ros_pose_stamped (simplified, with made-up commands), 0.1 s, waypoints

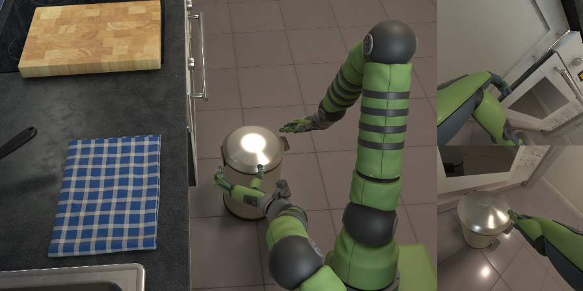R 101 -660 397, -7 20 -98, 33 -92 -21, 31, tips 63 122 85, 27 162 112, 4 174 119. L 332 -549 466, 6 -96 -26, -100 -5 -2, 104, tips 15 19 143, 23 -100 144, 6 -100 144. Camera 427 351 1624, -2 -65 -76, -100 7 -2
right_pose: {position: {x: 0.1009, y: -0.6602, z: 0.3974}, orientation: {x: -0.980, y: -0.170, z: 0.016, w: 0.103}}
right_gripper: {position: 0.0311}
right_thumb: {thumb_x: 0.0626, thumb_y: 0.1220, thumb_z: 0.0848}
right_index: {index_x: 0.0272, index_y: 0.1622, index_z: 0.1123}
right_middle: {middle_x: 0.0044, middle_y: 0.1740, middle_z: 0.1188}
left_pose: {position: {x: 0.3315, y: -0.5493, z: 0.4656}, orientation: {x: 0.572, y: -0.552, z: 0.446, w: 0.412}}
left_gripper: {position: 0.1041}
left_thumb: {thumb_x: 0.0152, thumb_y: 0.0188, thumb_z: 0.1427}
left_index: {index_x: 0.0228, index_y: -0.1002, index_z: 0.1437}
left_middle: {middle_x: 0.0060, middle_y: -0.1004, middle_z: 0.1436}

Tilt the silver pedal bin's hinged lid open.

right_pose: {position: {x: 0.0334, y: -0.6373, z: 0.3234}, orientation: {x: -0.962, y: -0.264, z: 0.018, w: 0.073}}
right_gripper: {position: 0.0323}
right_thumb: {thumb_x: 0.0631, thumb_y: 0.1221, thumb_z: 0.0854}
right_index: {index_x: 0.0272, index_y: 0.1622, index_z: 0.1126}
right_middle: {middle_x: 0.0045, middle_y: 0.1736, middle_z: 0.1191}
left_pose: {position: {x: 0.3315, y: -0.5493, z: 0.4656}, orientation: {x: 0.569, y: -0.555, z: 0.446, w: 0.411}}
left_gripper: {position: 0.1044}
left_thumb: {thumb_x: 0.0152, thumb_y: 0.0196, thumb_z: 0.1428}
left_index: {index_x: 0.0228, index_y: -0.1004, index_z: 0.1437}
left_middle: {middle_x: 0.0060, middle_y: -0.1001, middle_z: 0.1436}
